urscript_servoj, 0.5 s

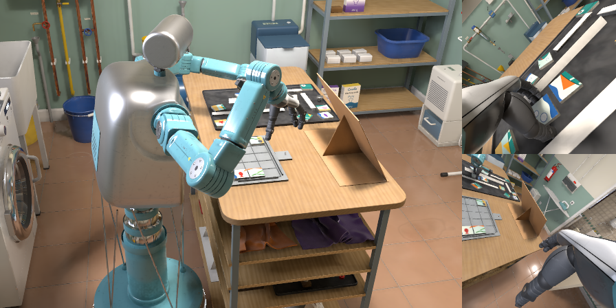R joints -2 91 65 113 110 -99 9, 360 -400 362, 0 0 -100, 92 38 0, 96, tips 15 -12 123, 21 106 124, 4 106 125. L joints 78 54 -77 86 42 -95 107, 565 449 19, 0 0 -100, -24 -97 0, 64, tips 15 -6 125, 24 -86 125, 6 -85 125. Torso joints 241. Base. Camera -195 -1560 1050, 28 81 -52, 95 -32 2
servoj([-0.0392, 1.5959, 1.1316, 1.9686, 1.9188, -1.7363, 0.1612]) # right
rq_move(0) # right
set_thumb([0.015, -0.012, 0.123]) # right
set_index([0.021, 0.106, 0.124]) # right
set_middle([0.004, 0.106, 0.125]) # right
servoj([1.3692, 0.9430, -1.3429, 1.4967, 0.7333, -1.6641, 1.8708]) # left
rq_move(84) # left
set_thumb([0.015, -0.006, 0.125]) # left
set_index([0.024, -0.086, 0.125]) # left
set_middle([0.006, -0.085, 0.125]) # left
set_torso([0.241])
set_base([0.000, 0.000, 0.0000])

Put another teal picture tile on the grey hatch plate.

servoj([-0.0404, 1.5985, 1.1307, 1.9680, 1.9189, -1.7341, 0.1619]) # right
servoj([1.3632, 0.9432, -1.3422, 1.4963, 0.7331, -1.6502, 1.8705]) # left
rq_move(131) # left
set_thumb([0.015, -0.018, 0.125]) # left
set_index([0.024, -0.080, 0.126]) # left
set_middle([0.006, -0.080, 0.125]) # left
set_base([0.000, 0.000, 0.0001])
